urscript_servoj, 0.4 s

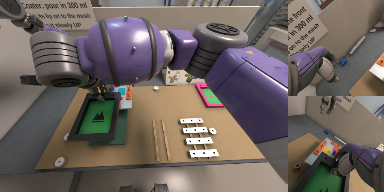R joints 122 -1 -87 106 58 -101 102, 428 144 179, -3 1 -100, 100 1 -3, 24, tips 16 28 124, 24 67 125, 7 67 125, -10 43 56. L joints 139 53 -109 69 102 -54 -1, 660 338 230, 0 0 -100, -96 26 0, 38, tips 15 -20 125, 24 -74 125, 6 -74 126, -10 -41 66. Torso joints 388. Base. Head -3 50. Camera 177 -3 463, 65 -3 -76, -4 -100 0
servoj([2.1221, -0.0190, -1.5164, 1.8445, 1.0134, -1.7600, 1.7866]) # right
rq_move(191) # right
set_thumb([0.016, 0.028, 0.124]) # right
set_index([0.024, 0.067, 0.125]) # right
set_middle([0.007, 0.067, 0.125]) # right
set_ring([-0.010, 0.043, 0.056]) # right
servoj([2.4248, 0.9185, -1.8958, 1.2013, 1.7845, -0.9472, -0.0178]) # left
rq_move(153) # left
set_thumb([0.015, -0.020, 0.125]) # left
set_index([0.024, -0.074, 0.125]) # left
set_middle([0.006, -0.074, 0.126]) # left
set_ring([-0.010, -0.041, 0.066]) # left
set_torso([0.388])
set_base([0.000, 0.000, 0.0000])
set_head([-0.0437, 0.8679])

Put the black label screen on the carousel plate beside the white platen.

servoj([2.0996, -0.0209, -1.5365, 1.8328, 1.0009, -1.7514, 1.7798]) # right
rq_move(230) # right
set_thumb([0.018, 0.054, 0.114]) # right
set_index([0.022, 0.054, 0.121]) # right
set_middle([0.006, 0.053, 0.120]) # right
